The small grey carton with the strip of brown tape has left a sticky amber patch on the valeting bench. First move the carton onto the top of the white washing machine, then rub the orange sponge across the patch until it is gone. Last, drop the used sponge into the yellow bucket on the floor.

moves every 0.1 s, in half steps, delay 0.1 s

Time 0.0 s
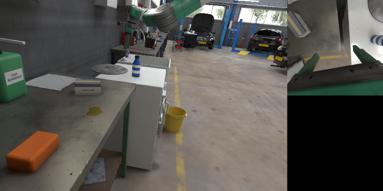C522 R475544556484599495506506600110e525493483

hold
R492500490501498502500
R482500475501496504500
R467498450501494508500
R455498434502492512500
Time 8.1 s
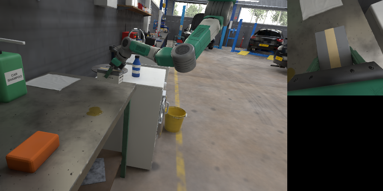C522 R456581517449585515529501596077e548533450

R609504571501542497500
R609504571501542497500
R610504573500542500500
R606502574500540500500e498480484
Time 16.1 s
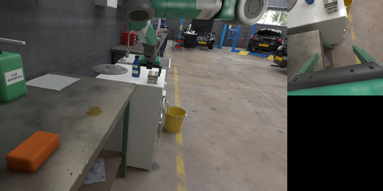C522 R515573513505585552600500491109e495486406

R491500488500494500500
R482500473500484500500
R470502453500474500500
R462502442500468500500
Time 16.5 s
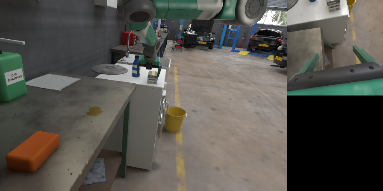C522 R513573510501585552600500497109e495486404

R456502431500462500500
R451502424500458500500
R450502420500456500500
R448502421500456500500
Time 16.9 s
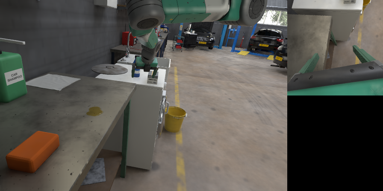C522 R504573497488585551597500523109e500490389

R450504420500456500500e545526424
R448504421498456501500e546528428
R450504420498456501500e545524437
R450502420500456500500e545514441
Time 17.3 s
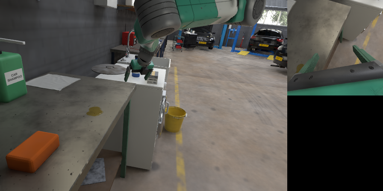C522 R495574481474585545587500550109e509495374

R449502418500456500500e545514448
R451502418500456500500e545516454
R449502418498456501500e543514455
R450502416498456501500
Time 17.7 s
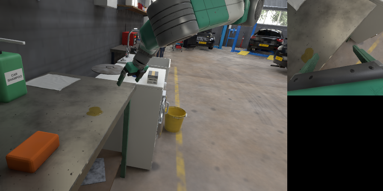C522 R484574464461585535566499575109e520498361

R451502418498456501500
R452502420500456500500
R452502420500456500500
R450502416498456501500
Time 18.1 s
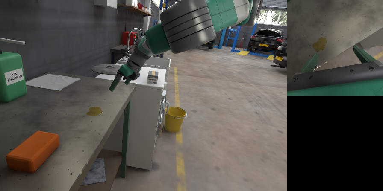C522 R476574450454585524545500589109e525500357

R453502417498458501500e531516480
R452502415498456501500e529516481
R455504416500456500500
R453502417501456502500
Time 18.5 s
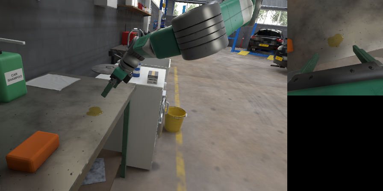C522 R467575434449586509517500598109e531502353

R455502416501456502500
R455502416498456501500
R455502416498456501500
R455500418498458501500
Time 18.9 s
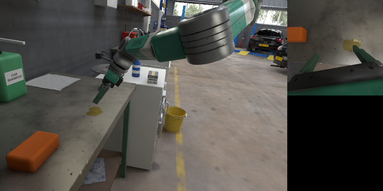C522 R458575418448585494488500599109e534504351

R457502418500456500500
R457500418500456500500
R457502418500456500500
R457502418498458501500
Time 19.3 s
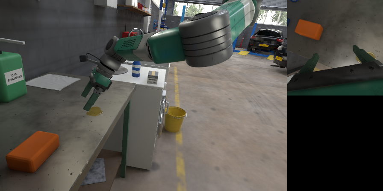C522 R449576399453586478457500590109e534505351

R458502420498458501500
R458502420498458501500
R461506421500456500500
R461512421500456500500
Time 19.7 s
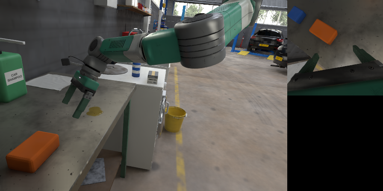C522 R442576386460585467436500577109e533506353

R463520426500456500500
R466528429498458501500
R469532437498460501500
R473534444498464501500
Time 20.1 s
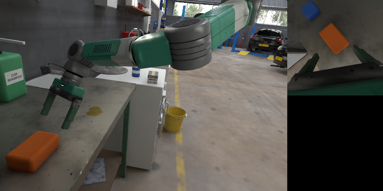C522 R435580372472586457417500555109e528509358

R479532459498472501500
R485524471499480503500
R493514486
R496506495500496500500
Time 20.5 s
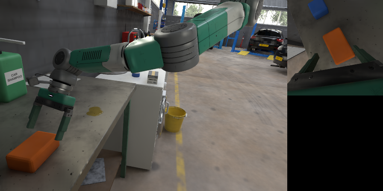C522 R432586364480585452408500539109e523512364

hold
hold
hold
hold
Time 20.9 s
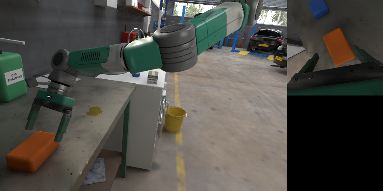C522 R431586364480585452408500539109e522513365

hold
hold
hold
R486510497501500502500
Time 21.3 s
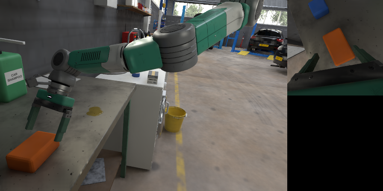C522 R431586364480585452408500539109e522513365

R473526491
R471546485
R479556478
R487552477
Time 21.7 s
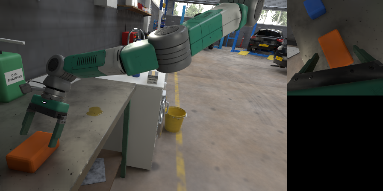C522 R427592361480585452408500539109e519514369

R491538482498502501460
R494522489498500501460
R499512496500500500460
R500504500501500502460
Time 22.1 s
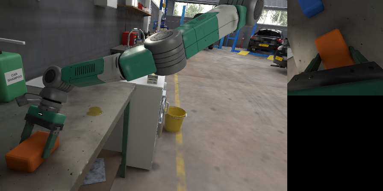C522 R426599358480585452408500539076e517518374

R500502500501500502490
R502504499500500500490
R500504500500500500490
R500504500500500500490
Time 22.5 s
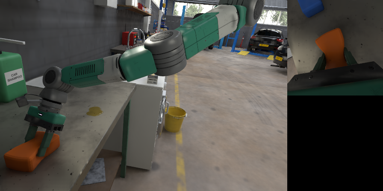C522 R425599358479585452408499539045e517518374

R503504501500500500490
R502502499500500500492
R502502499
hold
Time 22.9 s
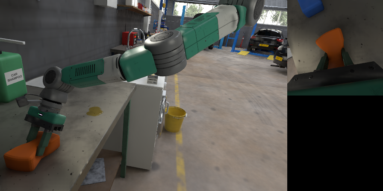C522 R425599358479585452408499539037e518518374

hold
hold
R501482502499504498500
R503460508501508497500
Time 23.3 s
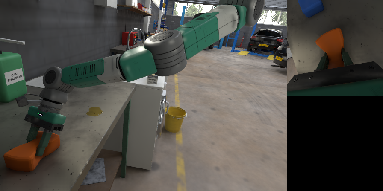C522 R425599358479585452408499539037e518518374

R508442521501518497496e518468455
R512440540500528500509
R519454559500536500500
R522474566500538500500
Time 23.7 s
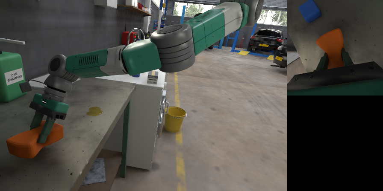C522 R427589364473585455414500551038e521513367

R515490548501526497500
hold
hold
hold
